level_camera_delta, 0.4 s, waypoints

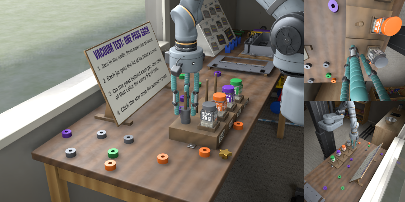R 90 496 1020, -1 100 0, 95 1 33, 43. Base. Camera 590, -2 42 91, 100 4 0

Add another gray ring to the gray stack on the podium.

R481410496
